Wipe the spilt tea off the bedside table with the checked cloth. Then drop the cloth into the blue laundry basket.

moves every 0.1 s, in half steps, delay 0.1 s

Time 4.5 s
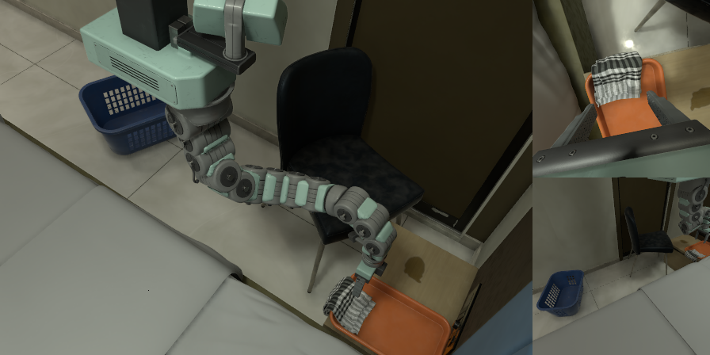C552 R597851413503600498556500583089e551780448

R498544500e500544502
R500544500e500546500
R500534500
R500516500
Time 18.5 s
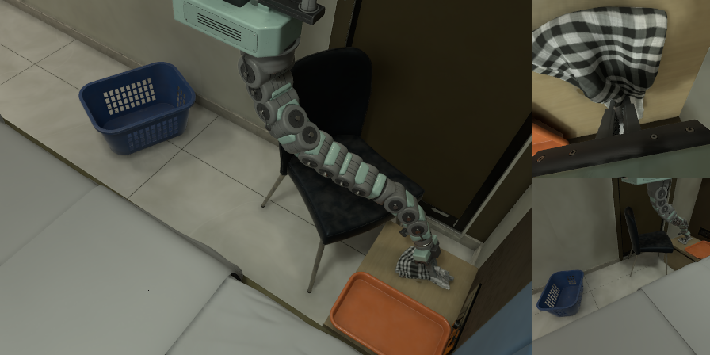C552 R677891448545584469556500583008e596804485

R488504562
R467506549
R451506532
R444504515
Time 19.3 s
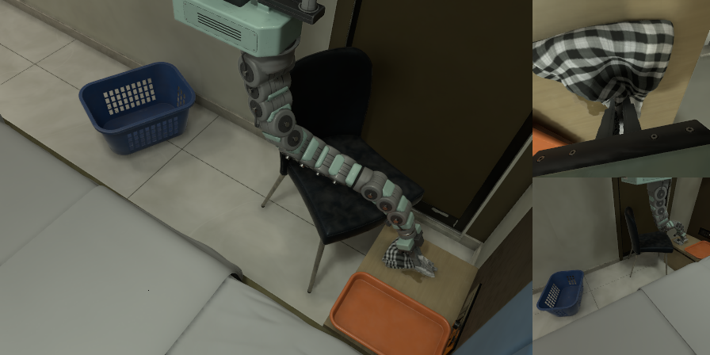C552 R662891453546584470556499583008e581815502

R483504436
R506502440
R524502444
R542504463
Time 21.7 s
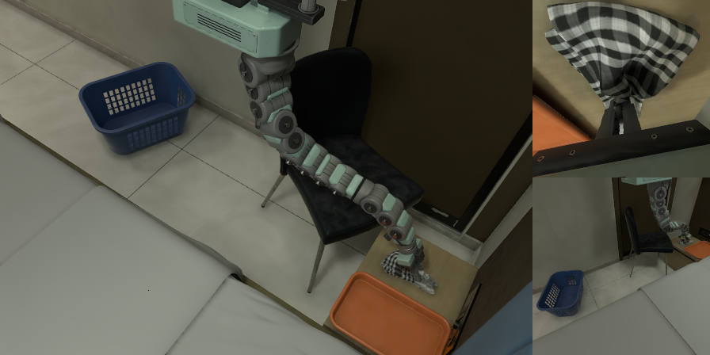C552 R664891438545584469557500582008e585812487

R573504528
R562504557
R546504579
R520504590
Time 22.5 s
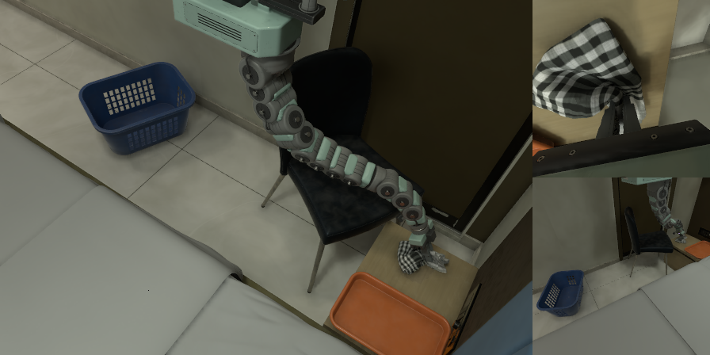C552 R670891464546584470556499583008e588814503

R407506506
R409506471
R420504445
R442502422
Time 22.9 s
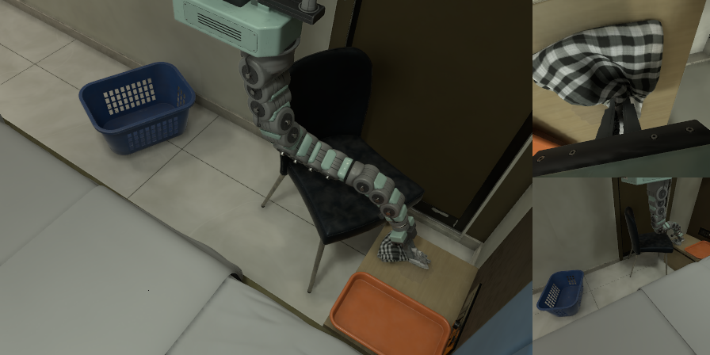C552 R656891460546584470556499583008e575820510

R466504409
R498504407
R526504413
R554502432
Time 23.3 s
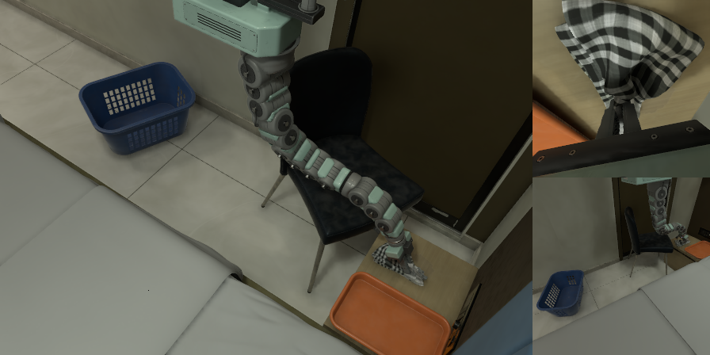C552 R655891443545584470556499583008e577819496

R571502455
R581502488
R584502522
R574502555
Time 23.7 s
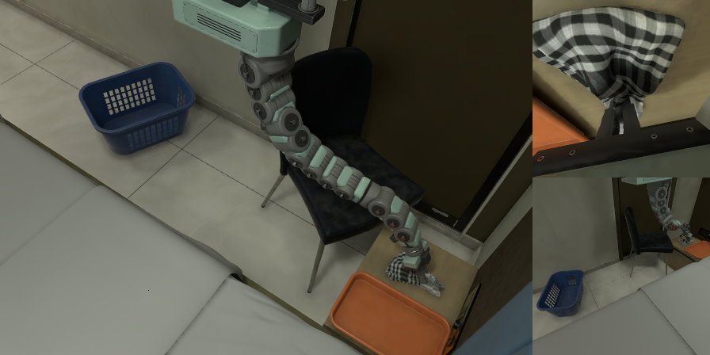C552 R672891440545584469557501583008e590810484

R558502576
R527506593
R501504596
R468504588
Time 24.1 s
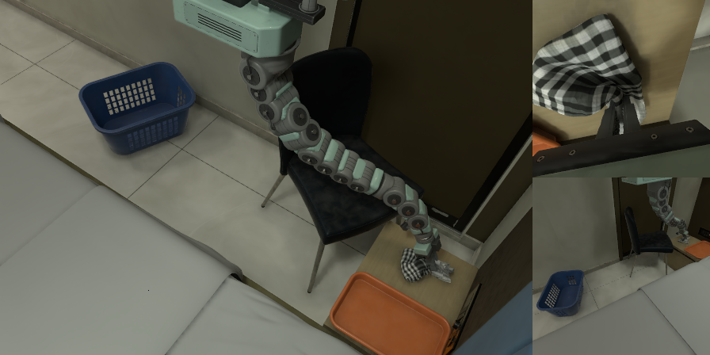C552 R678891455545584469556500583008e595809494

R451504571
R457504539
hold
hold
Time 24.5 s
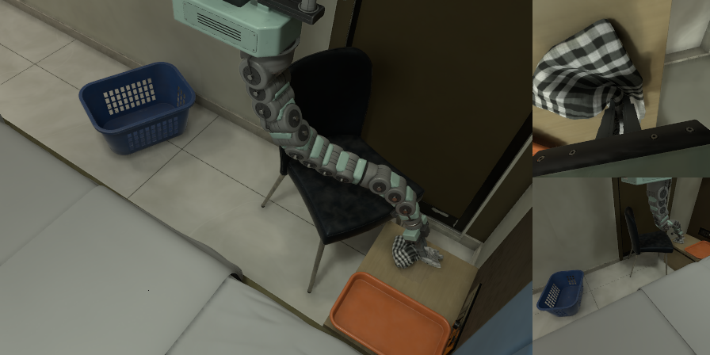C552 R671891465546584469556500583008e587816506

R496504499
hold
R494496499
R490480502
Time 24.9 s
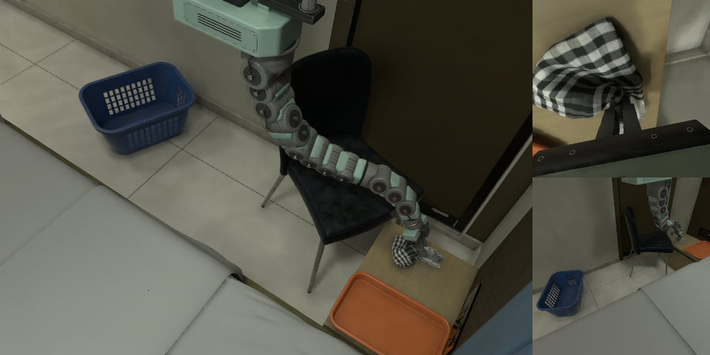C552 R671891465545584470556500583008e587816506

R487456505
R485430509
R482412510
R478404511
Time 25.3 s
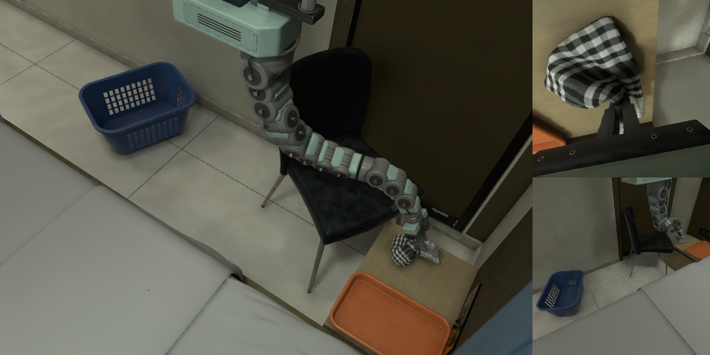C552 R668878467546584470556499583008e584814512

R465404501
R447412488501502506500e486470523
R423434470504502509500e481476506
R408458455504500509500e473488489
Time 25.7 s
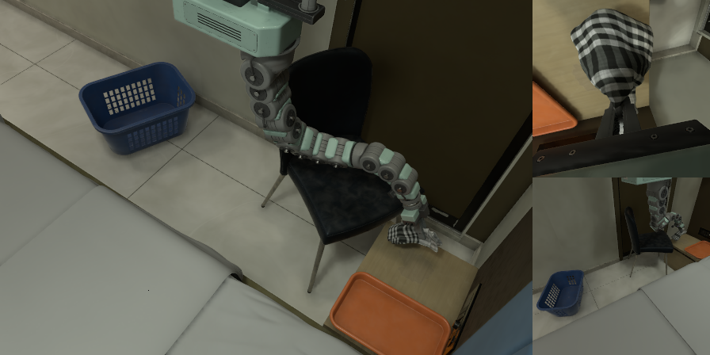C552 R658860465544585471556499583008e580808517

R401472444506500509500e468498472
R397480441506500511500
R397484441507500513500
R397484441507500513500
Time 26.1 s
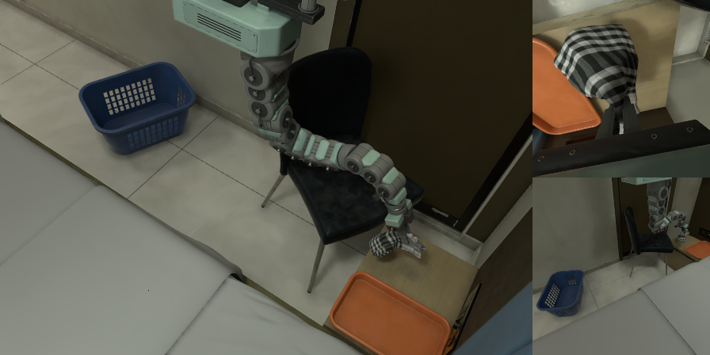C552 R637856454538589475556500583008e573809510

R397480441506502511500
R395480441506502511500e482484461
R395482441506500511500e496470470
R397484443508500511500e506462470
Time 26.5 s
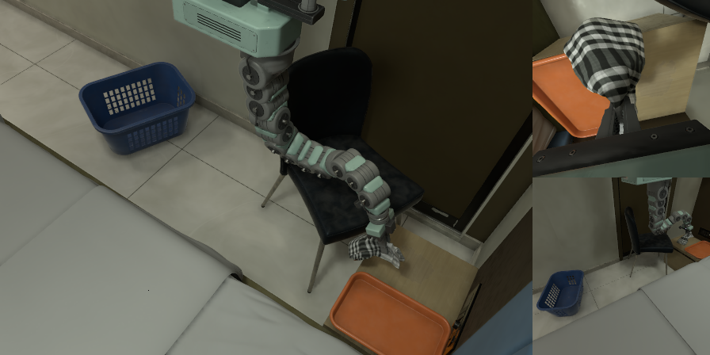C552 R616852442532592478556500583008e569806502

R395484443506500511500e509458465
R395480441506500511500e517448462
R397482445506502511500e520442457
R406482449506502511500e517444452
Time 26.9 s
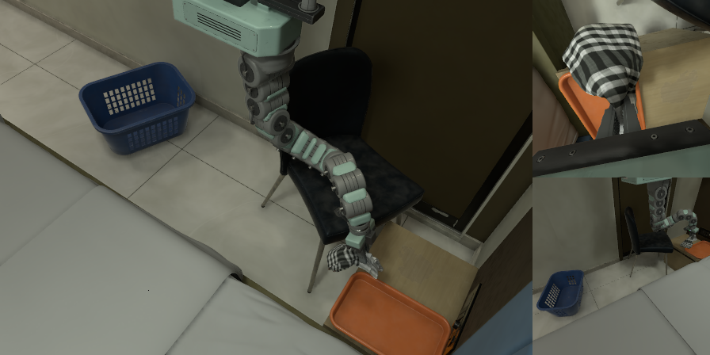C552 R596848431526595483556500583008e571796495

R420486459506500509500e509452455
R441490469504500507500e505464464
R464494483e502478479
R485498495
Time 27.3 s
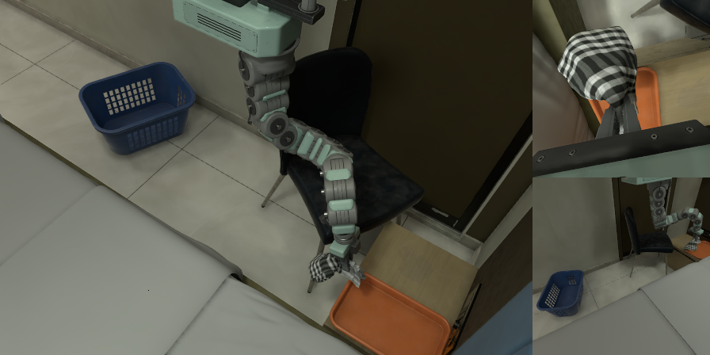C552 R584846424522596485556500583008e573788488

hold
hold
hold
hold
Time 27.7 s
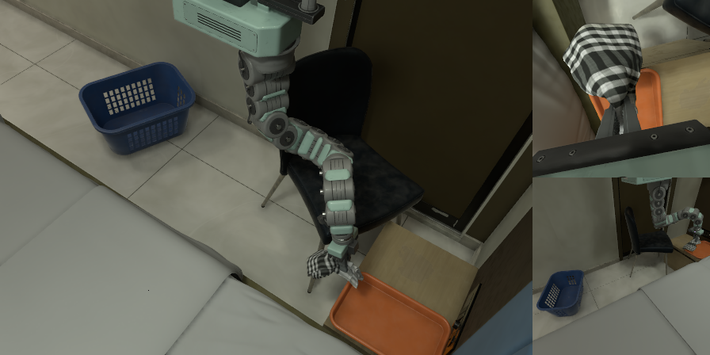C552 R583846424522596485556500583008e573788488

hold
hold
hold
hold
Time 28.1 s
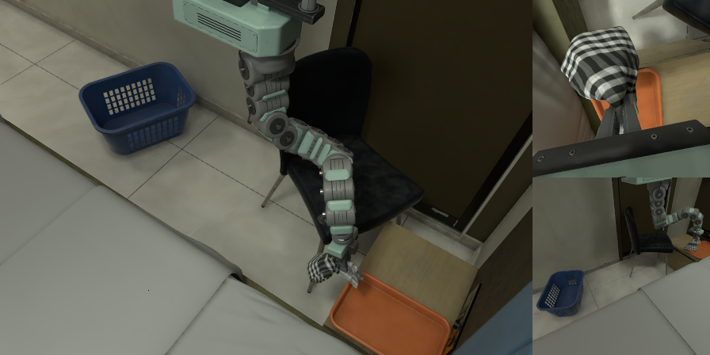C552 R583846424522596485556500583008e573788488

hold
hold
hold
hold
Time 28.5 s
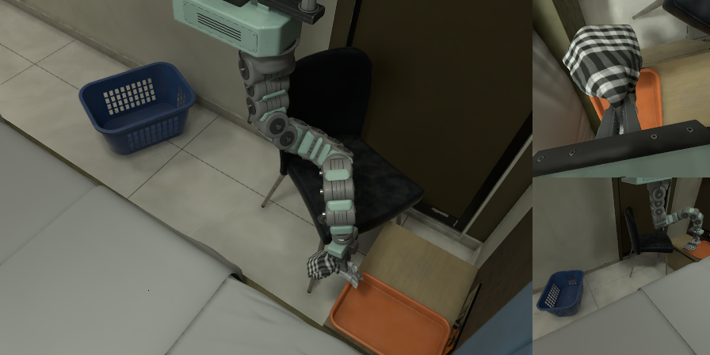C552 R583846424522596485556500583008e573788488

hold
hold
hold
hold
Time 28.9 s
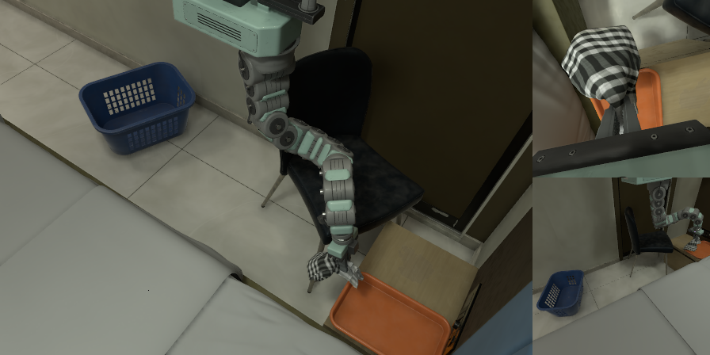C552 R583846424522596485556500583008e573788488

hold
hold
hold
hold
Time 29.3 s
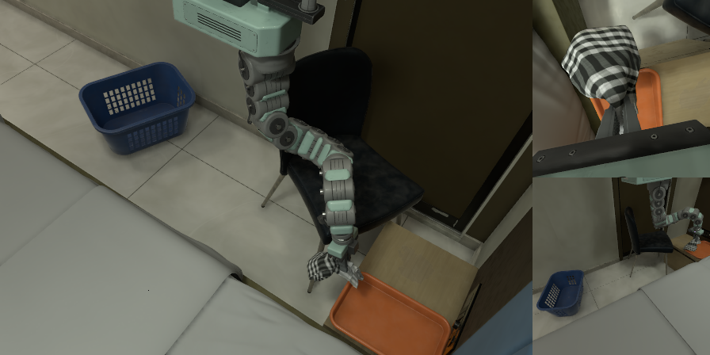C552 R583846424522596485556500583008e573788488

hold
hold
hold
hold
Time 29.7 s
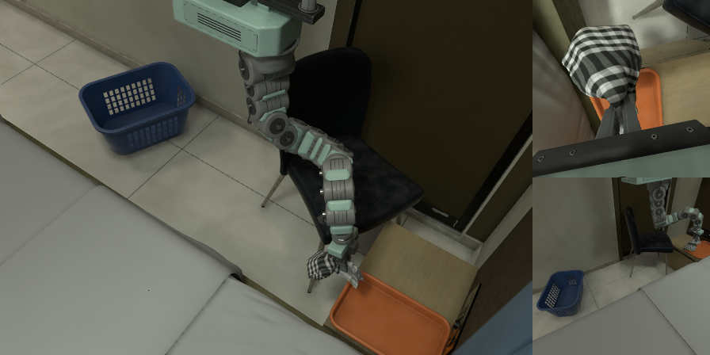C552 R583846424522596485556500583008e573788488

hold
B499500500
B496500500
B492500500
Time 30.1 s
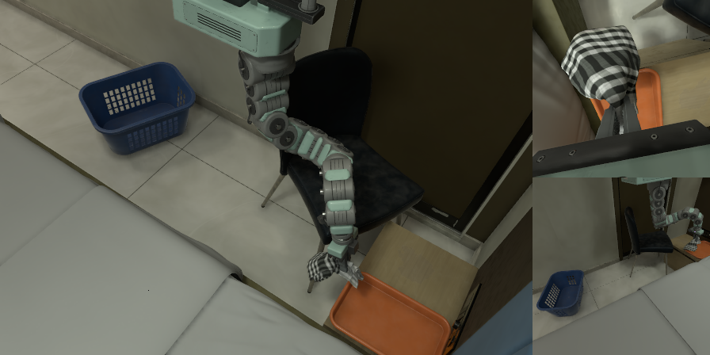C552 R582846425522596485556500583008e572788488

B488500500
R498500500 B484500500
B480500500
B477501500
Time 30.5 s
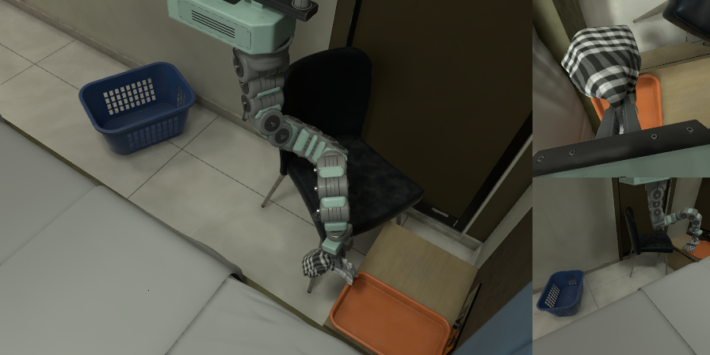C552 R577846428522596485556500583008e567788492

B473501500
B470500500
B467500500
B463501501
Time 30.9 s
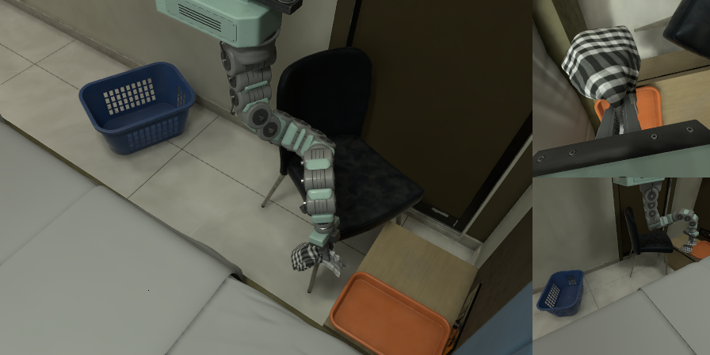C552 R567846436521596485556500583008e556788499

B460501501
B457501500
B454501500
B451501500
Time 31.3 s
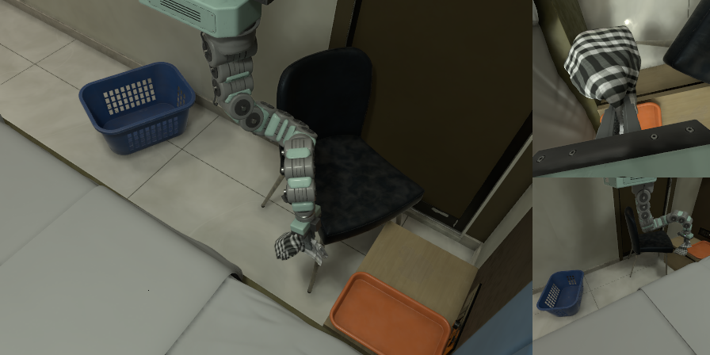C552 R552846446522596485556500583008e541788510

B448501500
B446501500
B443501500
B441501501
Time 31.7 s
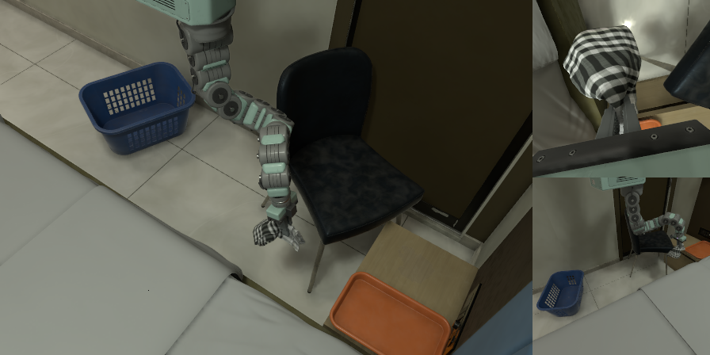C552 R532846460522596485556500583008e522788523

B438501501
B436501500
B434501500
B433501500
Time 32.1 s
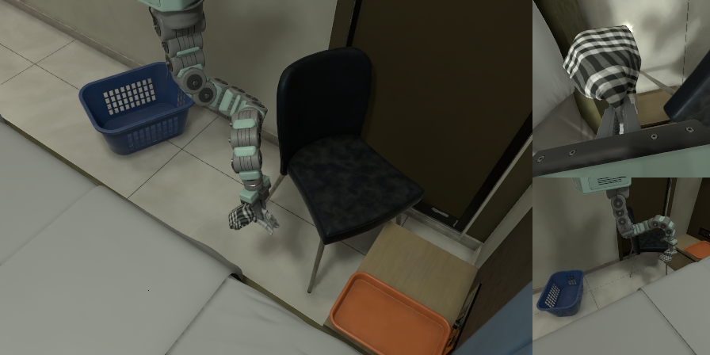C552 R510846476522596485556500583008e499788539

B431502501
B429502501
B428501500
B427501500
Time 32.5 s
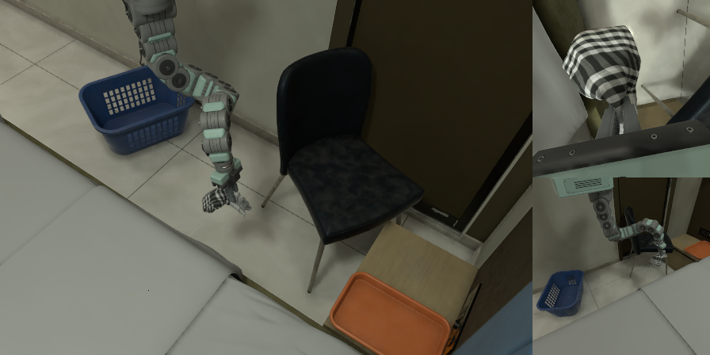C552 R481846496522597485556500583008e474788557

B426501500
B425502500
B424502501
B424501501
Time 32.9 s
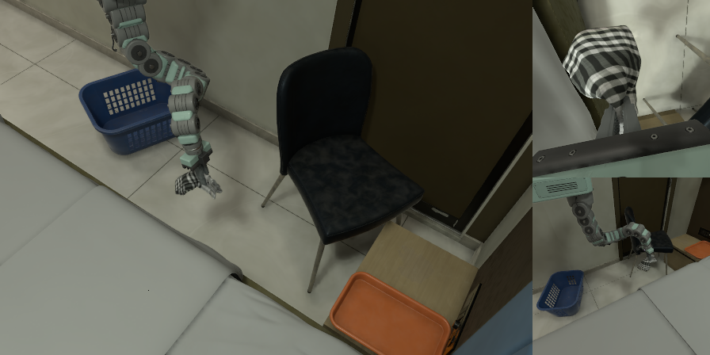C552 R458846513522596485556500583008e447788576

B424501500
B424501500
B424502500
B424502501
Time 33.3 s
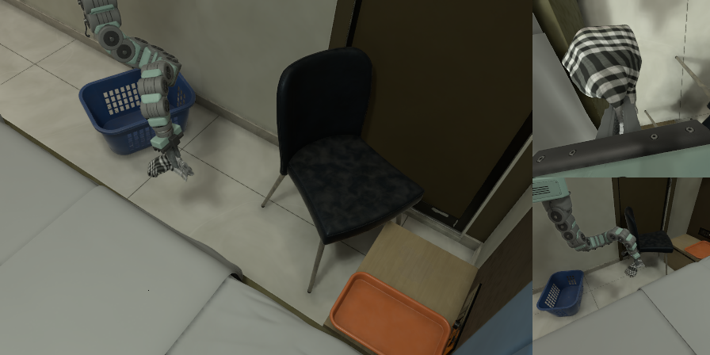C552 R427846534522596485556500583008e420788595

B425501501
B426501500
B427501500
B427502500
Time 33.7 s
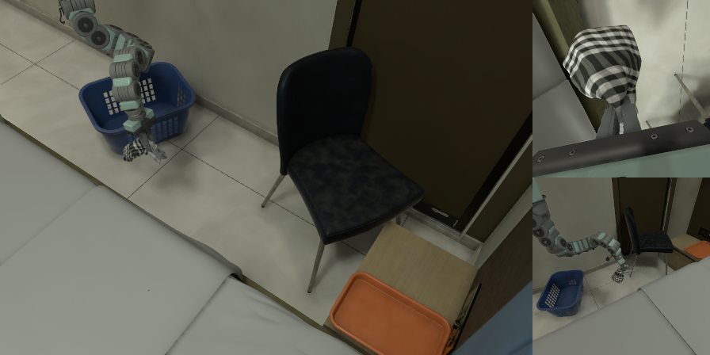C552 R404846550522596485556500583008e393788614

B428502501
B430501501
B432501500
B434501500
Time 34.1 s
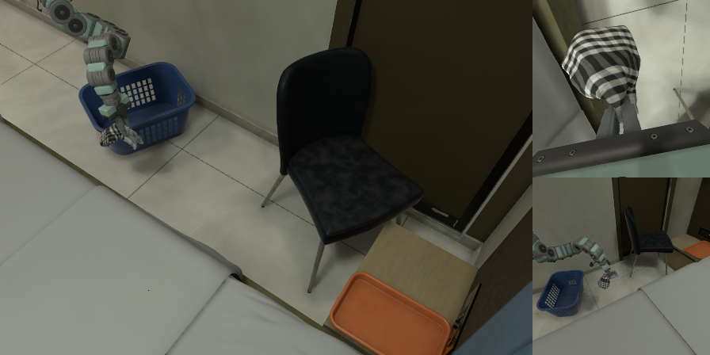C552 R379846568522596485556500583008e368788631

B435501500
B437501500
B439501500
B442501501
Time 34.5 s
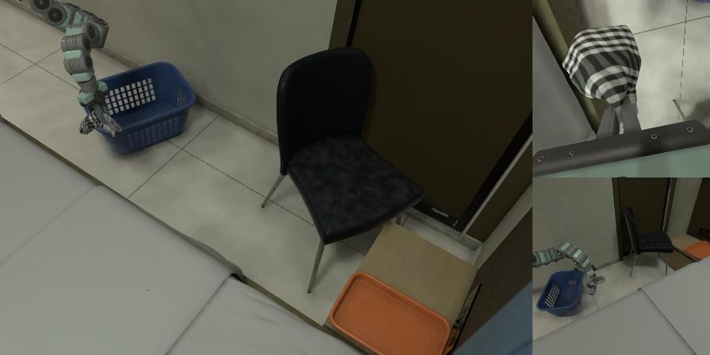C552 R356846584522596485556500583008e345788647

B445501501
B447501500
B449501500
B452501500
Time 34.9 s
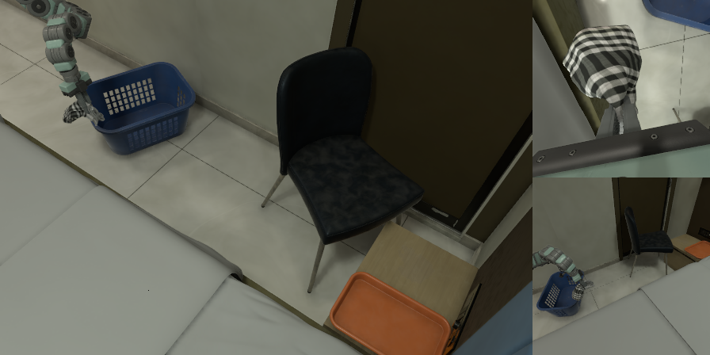C552 R334846599522597485555500583008e326788660

B456501500
B459501500
B462501501
B465501501
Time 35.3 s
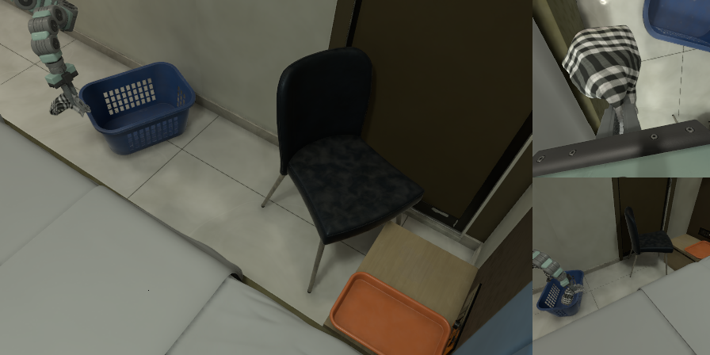C552 R322846608522596485555500583008e311788671

B468501500
B472500500
B476500500
B479500500
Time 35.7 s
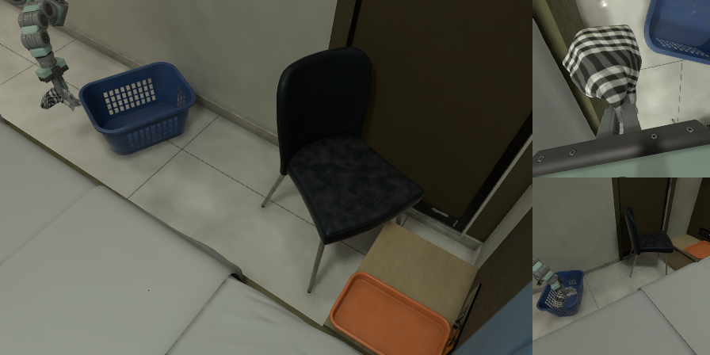C552 R310846615522596485555500583008e300788678

B482501500
B486501500
B490500500
B494500500
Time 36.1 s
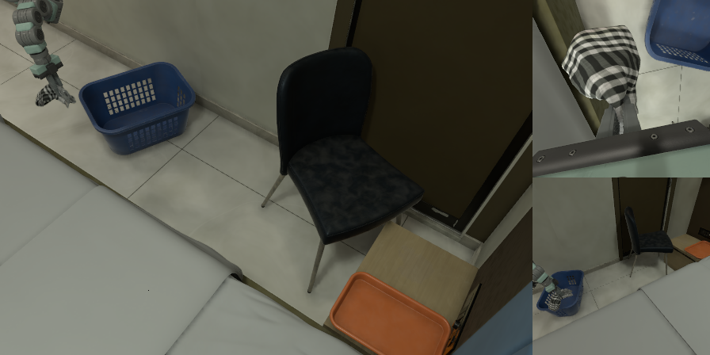C552 R306846619522596485555500583008e295788682

hold
hold
hold
hold
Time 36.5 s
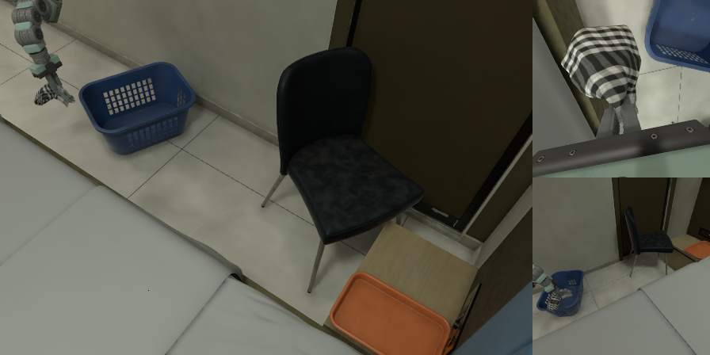C552 R306846619522596485555500583008e295788682

hold
hold
hold
hold
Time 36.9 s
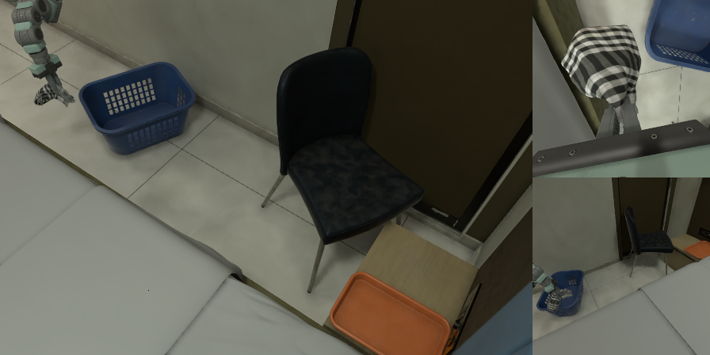C552 R306846619522596485555500583008e295788682

hold
hold
hold
hold
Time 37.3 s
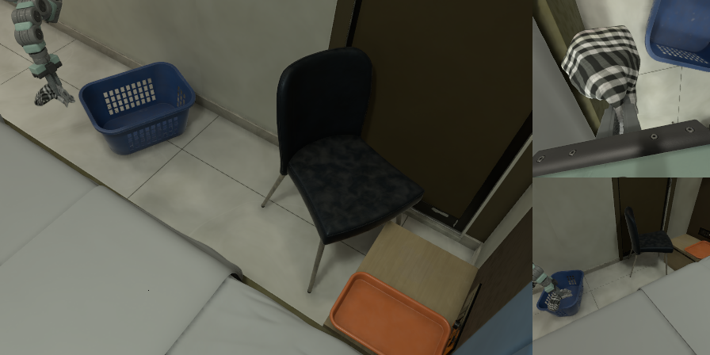C552 R306846619522596485555500583008e295788682

hold
hold
hold
hold
